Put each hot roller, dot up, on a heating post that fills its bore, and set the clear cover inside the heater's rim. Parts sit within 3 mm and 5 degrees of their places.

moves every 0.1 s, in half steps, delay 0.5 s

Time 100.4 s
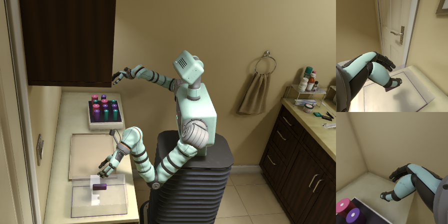C533 R449751718430568477469500595045t513511605i518567605m503568606e549754732 L463755507433573489484500599031t513483604i518439605m504439605e527787537

hold
R502498499
hold
hold
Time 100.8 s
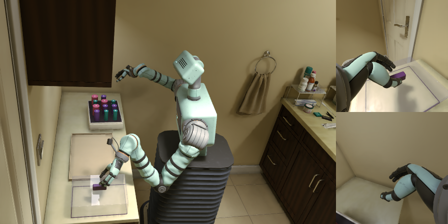C533 R453751725429568484478500598045t513511605i518567605m503568606e552755731 L464763506436576487481500598031t513483604i518439605m504439605e533789535

L501496496
hold
hold
hold
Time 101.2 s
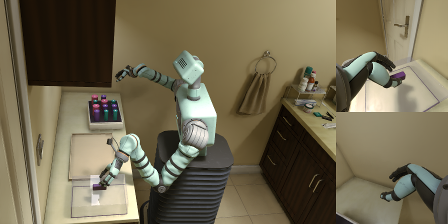C533 R453751725429568484478500598045t513511605i518567605m503568606e552755731 L463763506436576488481500598031t513483604i518439605m504439605e532789536

L500516494
L497534489499498502500
L498534491
L501526496
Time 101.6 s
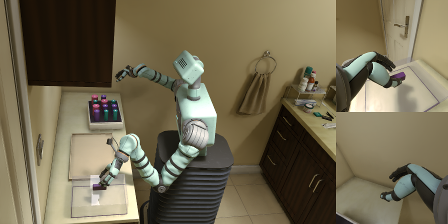C533 R453751725429568484478500598045t513511605i518567605m503568606e552755731 L463762506436576488481500598031t513483604i518439605m504439605e532789535

L503514497
hold
hold
hold
